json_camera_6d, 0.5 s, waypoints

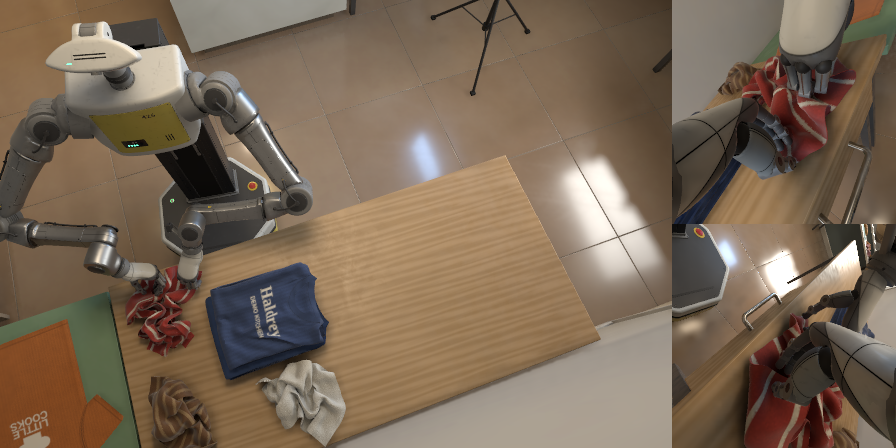R -622 218 1647, -6 74 67, 90 -25 36, 20, tips 15 32 134, 25 68 135, 6 68 135, -11 68 132. L -485 174 1677, 0 33 94, 23 -92 32, 18, tips 16 -33 135, 25 -68 135, 6 -67 135, -11 -68 131. Base. Camera 2459, 0 -33 -94
{"right": {"position": [-0.622, 0.218, 1.647], "rotation": [-0.432, -0.623, 0.652, 0.900, -0.248, 0.359], "gripper": 0.020, "thumb": [0.015, 0.032, 0.134], "index": [0.025, 0.068, 0.135], "middle": [0.006, 0.068, 0.135], "ring": [-0.011, 0.068, 0.132]}, "left": {"position": [-0.485, 0.174, 1.677], "rotation": [-0.972, -0.222, 0.077, 0.235, -0.918, 0.320], "gripper": 0.018, "thumb": [0.016, -0.033, 0.135], "index": [0.025, -0.068, 0.135], "middle": [0.006, -0.067, 0.135], "ring": [-0.011, -0.068, 0.131]}, "base": [0.000, 0.000, 0.000]}

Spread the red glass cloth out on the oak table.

{"right": {"position": [-0.627, 0.220, 1.646], "rotation": [-0.432, -0.623, 0.652, 0.900, -0.248, 0.359], "gripper": 0.007, "thumb": [0.016, 0.037, 0.134], "index": [0.025, 0.059, 0.135], "middle": [0.006, 0.059, 0.135], "ring": [-0.011, 0.056, 0.132]}, "left": {"position": [-0.485, 0.178, 1.679], "rotation": [-0.972, -0.221, 0.078, 0.235, -0.919, 0.318], "gripper": 0.007, "thumb": [0.016, -0.035, 0.134], "index": [0.025, -0.058, 0.136], "middle": [0.006, -0.057, 0.136], "ring": [-0.011, -0.058, 0.131]}, "base": [0.000, 0.000, 0.000]}
